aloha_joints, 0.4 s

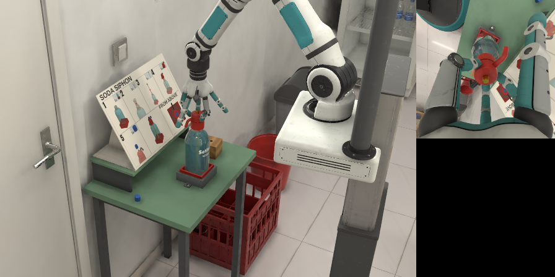R joints 17 34 112 0 34 20, 527 -138 275, 0 0 -100, 81 -59 0, 40, tips 0 -28 146, 101 -33 140, 17 23 146, -16 23 146, -100 -32 140. Torso joints 863. Camera -114 1542 1311, 28 -80 -53, -94 -35 2
[0.289, 0.590, 1.962, 0.000, 0.589, 0.343, 0.25, 0.000, -0.028, 0.146, 0.101, -0.033, 0.140, 0.017, 0.023, 0.146, -0.016, 0.023, 0.146, -0.100, -0.032, 0.140, 0.863]

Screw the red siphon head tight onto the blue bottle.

[0.288, 0.591, 1.960, -0.001, 0.592, 1.183, 0.16, 0.000, -0.005, 0.133, 0.100, -0.032, 0.140, 0.004, 0.005, 0.135, -0.004, 0.005, 0.136, -0.100, -0.032, 0.140, 0.863]
